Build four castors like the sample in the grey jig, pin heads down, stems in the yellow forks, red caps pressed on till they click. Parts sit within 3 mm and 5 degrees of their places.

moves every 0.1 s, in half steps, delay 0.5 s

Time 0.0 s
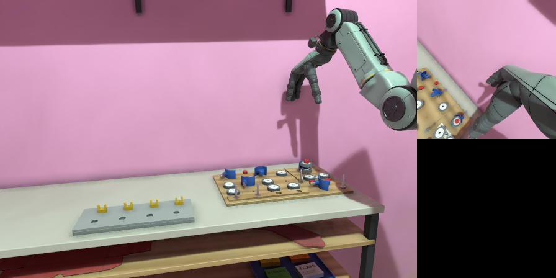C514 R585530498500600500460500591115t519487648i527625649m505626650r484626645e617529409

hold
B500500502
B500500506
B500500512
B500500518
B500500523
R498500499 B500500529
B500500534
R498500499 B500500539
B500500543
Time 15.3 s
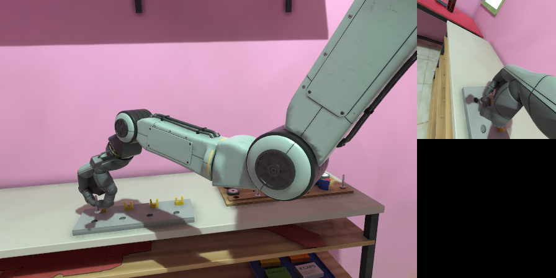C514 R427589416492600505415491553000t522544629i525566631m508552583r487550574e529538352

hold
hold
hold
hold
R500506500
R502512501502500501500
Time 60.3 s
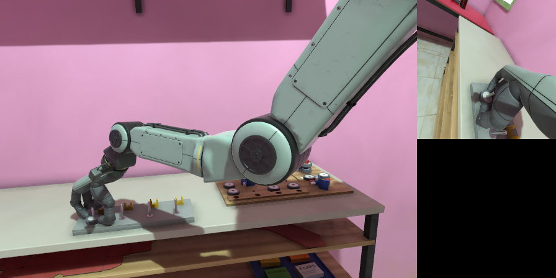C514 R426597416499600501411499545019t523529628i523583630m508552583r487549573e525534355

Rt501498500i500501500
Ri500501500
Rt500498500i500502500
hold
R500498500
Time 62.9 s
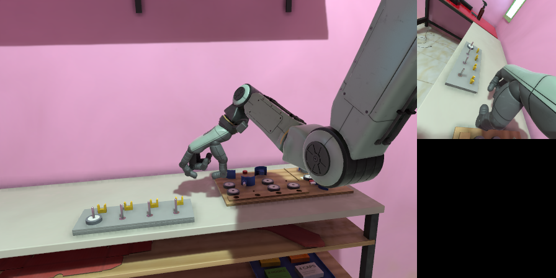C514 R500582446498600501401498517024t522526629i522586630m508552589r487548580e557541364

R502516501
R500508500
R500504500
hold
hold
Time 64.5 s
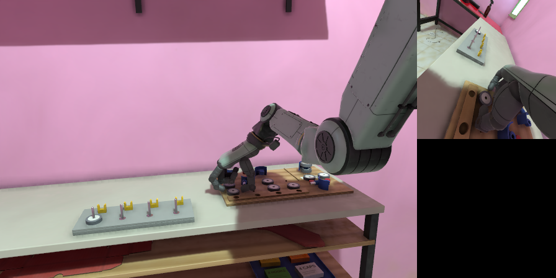C514 R519598454498600500401498511028t522523629i522589630m508552589r487548580e564539371

Rt500502500i500499500
Rt500505500i500495500
hold
Rt500505500
Ri500496500
Rt500503500i500496500
Rt500498500i500500501
Rt500500499i500499499m500500498r500500498
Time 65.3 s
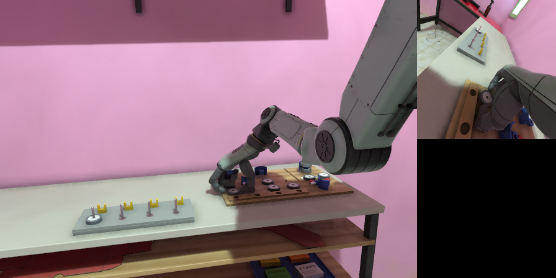C514 R519598454498600500401498511024t522526629i522586630m508552589r487548580e564539371

Rm500500497r500500497
Rt500502500i500498500m500500496r500500496
R501498498m500500496
R501494498m500500497r500501497
R500490500t500502499m500500498
R500480500t501503499i501497499m500500498
R498470499
R487452495
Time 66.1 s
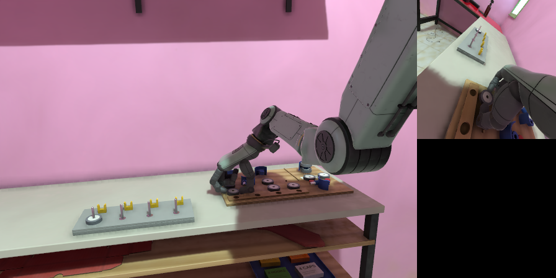C514 R519599454498600500401498511021t522528628i523583630m508552586r487548577e564539371

R473436487500498500500
R443438473500490500500
R415450461498484499500
R398470455498478499500
R393488451500474500500
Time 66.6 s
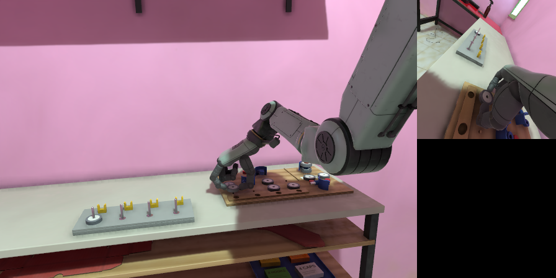C514 R519594454498600500401498511019t522529628i523583630m508552582r487549574e564539371

R391498449499472502500
R391498449499470502500
R391500449499470502500
R391500451499470502500
R393500451499470502500
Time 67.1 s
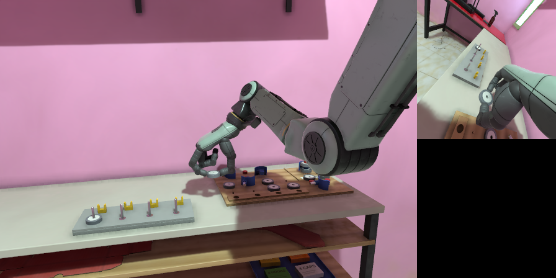C514 R498580444499600500400499497019t523529628i523583630m508552582r487549574e554538370

R393500451499474502500
R401504453499478502500
R414510459500482500500
R435514471499488502500
R459516483499494502500
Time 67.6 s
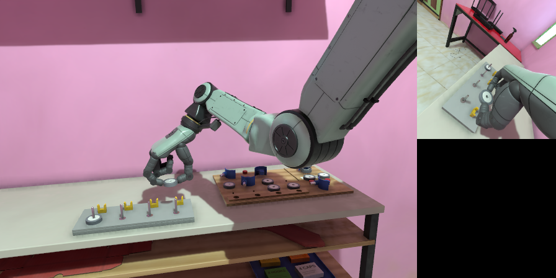C514 R468580430499600500405499469019t523529628i523583630m508552582r487549574e539532372

R481514493
R494512498
R500508500
hold
hold
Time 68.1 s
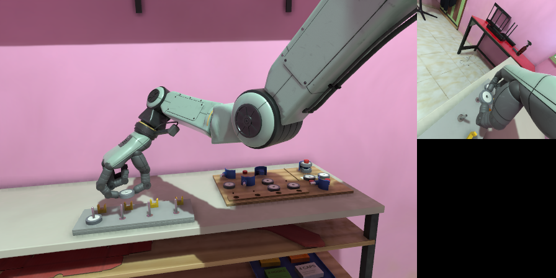C514 R444583419499600499412499452019t523529628i523583630m508552582r487549574e525524374

R502508501
R502514501
R500516500
R500516500
R501524498
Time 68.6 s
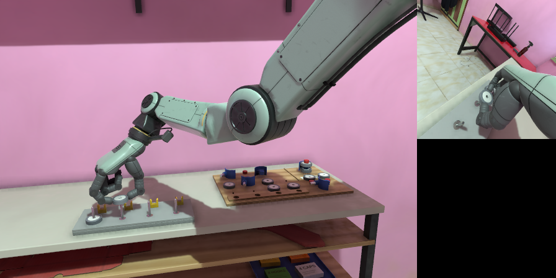C514 R443585418499600499412498452019t523529628i523583630m508552582r487549574e525524374

R500532500
R500532500
R500528500
R500520500
R500510500
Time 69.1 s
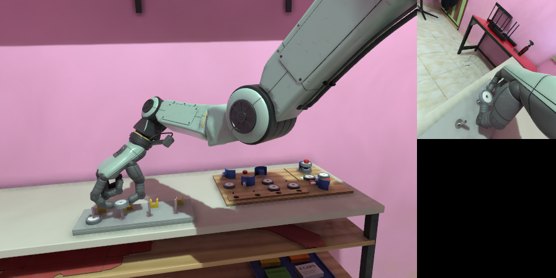C514 R443589418499600499412498452019t523529628i523583630m508552582r487549574e525524374

R500504500
hold
hold
Rt500501500i500498499
Ri500499500
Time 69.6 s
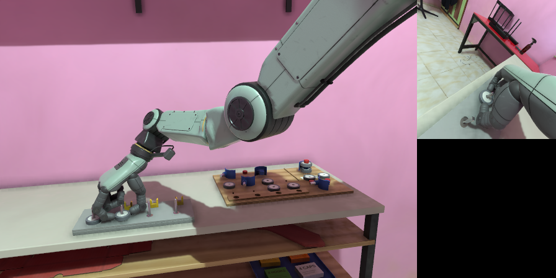C514 R443596418499600499412498452019t523529628i523583630m508552582r487549574e524523375

Rt500499500i500501500
hold
Rt500498500i500501500
Ri500501500
Rt500498500i500502500
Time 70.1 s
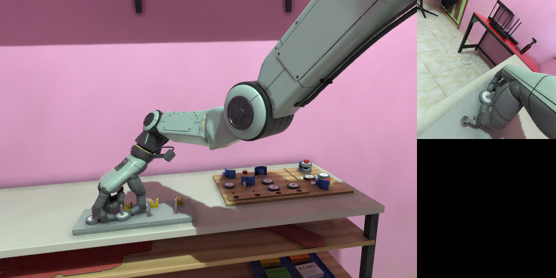C514 R443597418499600499412498452019t523529629i523583630m508552582r487549574e524523375

Rt500498500i500503500
R500498500
R500486500
R504470501t500501500m500500502r500500502
R516450508500502500500t500501500i499500500m500500505r500499504
R534436521500508500500m500500506r500499504
R562446539500522500500r500500503
R587466556498538499500m500500503r500500502
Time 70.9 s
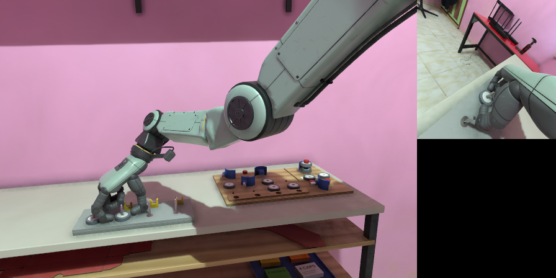C514 R443596418499600499412498452025t523525629i523587630m508552582r487549574e524523375

R603484564498552499500
R608494570500560500500
R606500569500566500500
R604502567501568498500
R604502567501568498500r500500501
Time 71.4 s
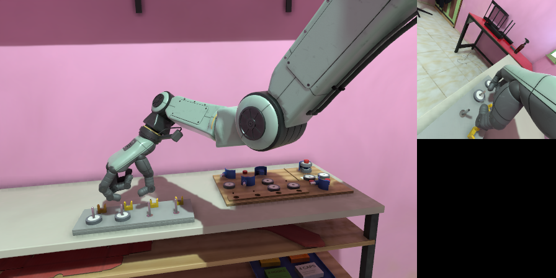C514 R453583425498600500407498463024t522526629i522587630m508552588r487548578e535530372

R606502569501568498500
R608502570501566498500
R608504570501564498500
R601512566501554498500
R589522556501542498500
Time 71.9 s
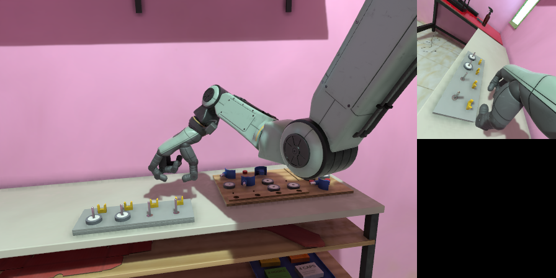C514 R482581444498600500403498522024t522526629i522587630m508552589r487548579e552540365

R562532539501528498500
R537536524502514499500
R519530513502506499500
R505520503
R500510500
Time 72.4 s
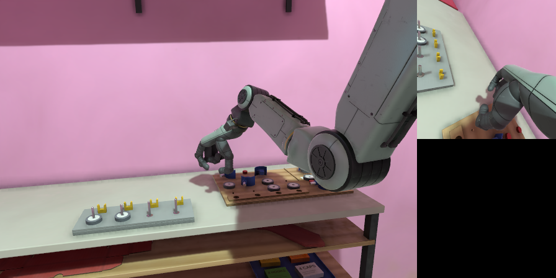C514 R510583462498600500430498571024t522526629i522587630m508552589r487548580e560543363

hold
hold
R501512498t500498500i500501500
R501524498t500497500i500502500
R501532498
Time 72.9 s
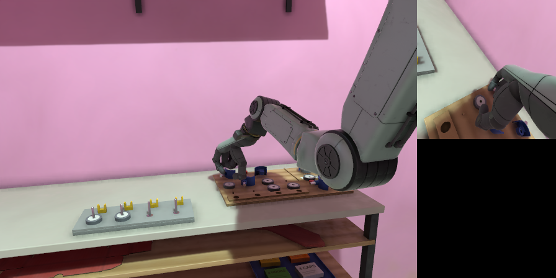C514 R517590467498600501437498578024t522526629i522587630m508552589r487548580e562543363

R500532500
R500526500
R500516500
hold
Rt499500500
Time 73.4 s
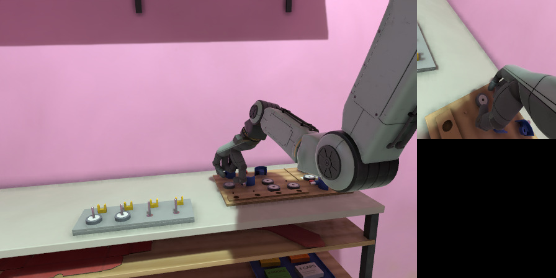C514 R517594467499600501437498578027t522524629i522588630m508552589r487548580e562543362

hold
hold
Rt500504500i500497500
Rt500505500i500495500
hold
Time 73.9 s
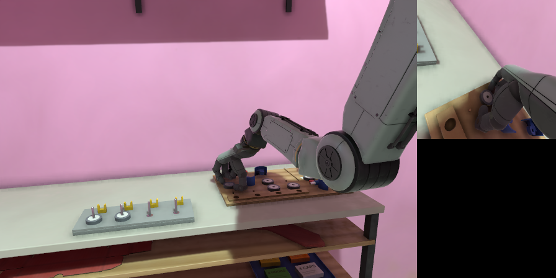C514 R517599467499600501437498578028t522523628i522589630m508552589r487548580e562543362

Rt500504500i500496500
Rt500503500i501496500
Rt500499500i500500501
Rt500500499i500499500m500500498r500500498
Rm500500497r500500496
Rt500502500i500498500m500500496
R501500498m500500496r500500497
R501498498m500500497r500501497
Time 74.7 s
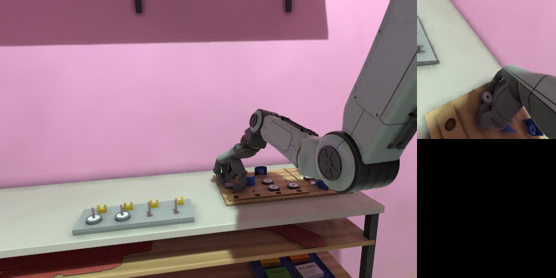C514 R517598467498600501437498578022t522527628i523584630m508552589r487548580e562543362

R500494500t500502500m500501497
R500486500i500497499
R500474500
R493458494
R483440487
R463434469500494500500
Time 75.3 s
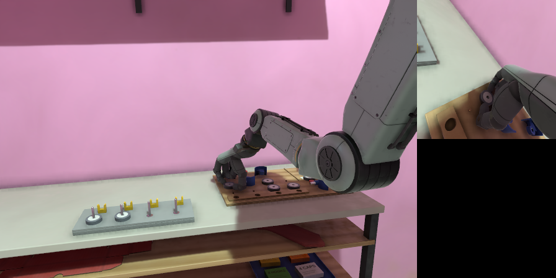C514 R517598467499600501437498578021t522528629i522584631m508552583r487549574e562543362

R435442448500488500500
R416462433498482499500
R408482426498478499500
R404494425500476500500
R404498425500476500500
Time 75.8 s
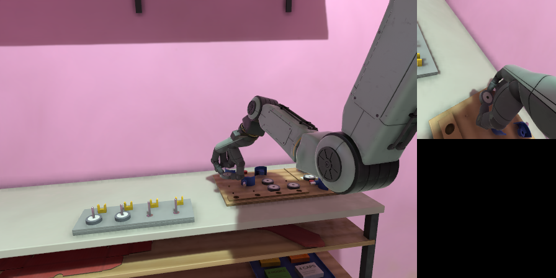C514 R513585463498600502436498577021t522528629i523584630m508553582r487549574e561544361

R404500423498474501500
R404502423498474501500
R410504427499478502500
R414506432499482502500
R432512445498486501500
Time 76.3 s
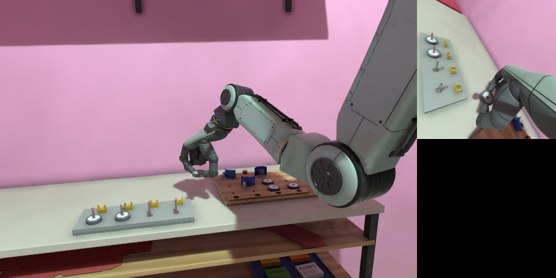C514 R488580443499600502422498563021t522528629i523584630m508553582r487549574e555545354

R452516463499492502500
R473518478499496502500
R488514491
R496508499
R500506500
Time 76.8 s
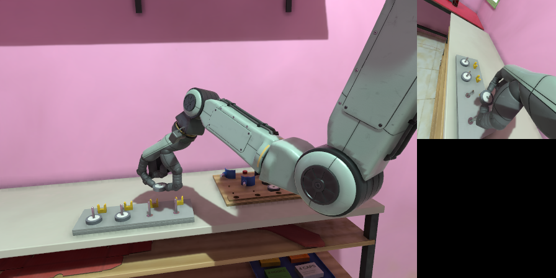C514 R465581424499600501411499546021t522528629i523584630m508553582r487549574e548545350

hold
hold
hold
R501506498498500499500
R501516498
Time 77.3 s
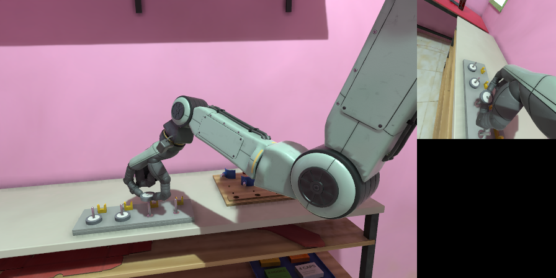C514 R461585421498600501411498545021t522528629i523584630m508553582r487549574e547545349

R501522498498500499500
R501528498
R500536500
R500538500
R500530500
R500518500
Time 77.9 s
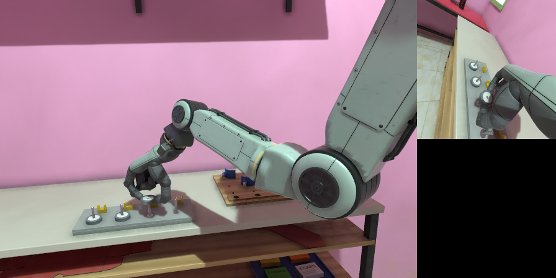C514 R461588421499600499411499545021t522528629i523584630m508553582r487549574e548545349

hold
R501502498
hold
hold
hold
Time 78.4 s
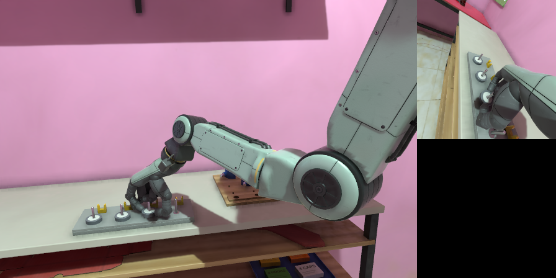C514 R461596421499600499411499545021t522528629i523584630m508553582r487549574e548546348

Rt500501500i500499500
Rt500499500i500501500
hold
Rt500499500i500501500
Rt500498500i500501500
R502498501i500502500
R502486501i500501500
R503470503i500501500m500500503r500499503
R520452511501504498500m500499505r500499504
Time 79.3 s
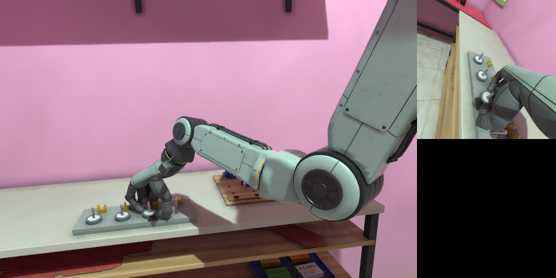C514 R461597421499600499411499545023t522527629i522585631m508553582r487549574e548546348

R541444523501510498500t500501500m500499506r500499504
R572456540500528500500m500500504r500500503
R599474555500546500500
R610488560500558500500
R610496560500564500500
R607502559501568498500r500500501
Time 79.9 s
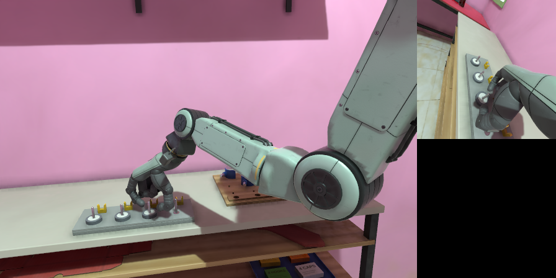C514 R463590422499600500411499546025t522525629i522586631m508553585r487548576e549546348

R603502558501570498500
R599500557501568498500
R599500555501568496500
R601500556501570496500
R601500557503570497500
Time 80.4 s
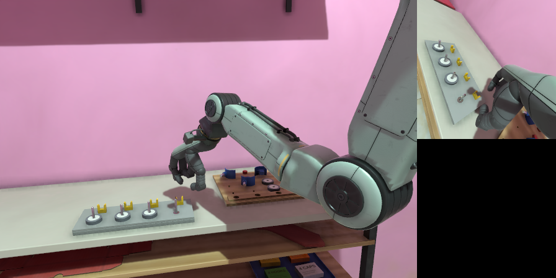C514 R488583436498600500439499579024t522526629i522587631m508553589r487548579e557548345

R604502560503568497500m500500501
R608504561501564496500
R603508558501556498500
R592514551501546498500
R568520539501530496500
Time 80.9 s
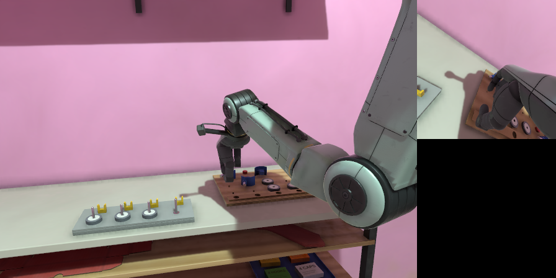C514 R516583451499600500500500600024t522526629i522587631m508553589r487548580e559548347

R543526524501516496500
R520524511
R507516504
R502508501
R500504500
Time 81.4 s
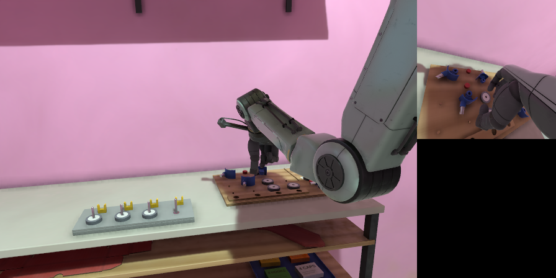C514 R546586468500600501555499583024t522526629i522587631m508553590r487548580e559544360

hold
R500500500
hold
hold
R500512500t500497500i500503500
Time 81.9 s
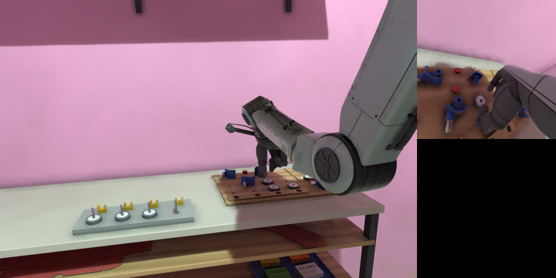C514 R550590471501600501559498581024t522526629i522587631m508553590r487548580e560543361

R500524500
R500532500
R500532500
R500526500
R500514500
R501506498
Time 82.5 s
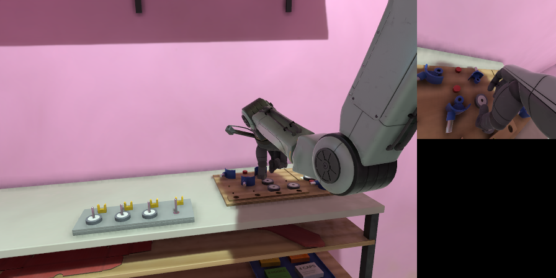C514 R550593471501600501559498581027t522524629i522589631m508553590r487548580e560543361

hold
Ri499500500
hold
Rt500502500i500498500
Rt500505500i500495500
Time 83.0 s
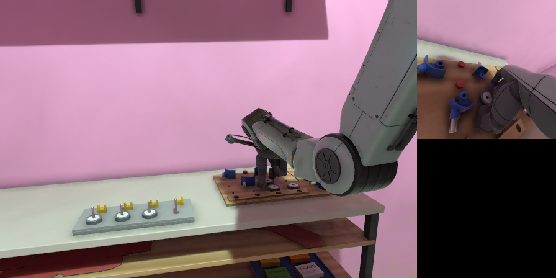C514 R550598471501600502559498581028t522523629i522590630m508553590r487548580e560544360

hold
Rt500505500i501495500
Ri500495500
Rt500503500
Rt500499500i500499500
Rt500500499i500499499m500500497r500500498
Rm500499496r500500496
Rt500502500i500498500
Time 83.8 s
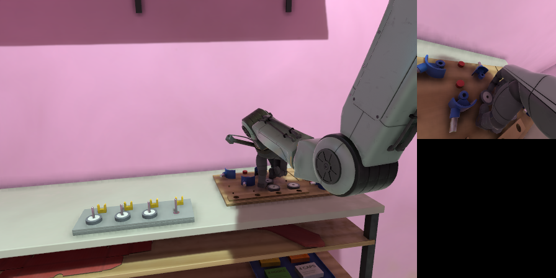C514 R550598471501600502559498581021t522528629i523583630m508553590r487548580e560544360

R500498500m500500496r500500497
R500494500r500501497
R500490500
R498480499t500502499i500497499m500500498
R497468497
R486446490
R470432480500494500500
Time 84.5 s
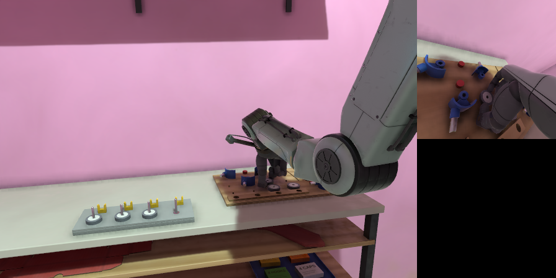C514 R550598471501600501559498581020t522528629i523583630m508552585r487548576e560544360

R441438464500472500500
R419452448500452500500
R412472442498440499500
R412490442498434501500
R415498445499432502500
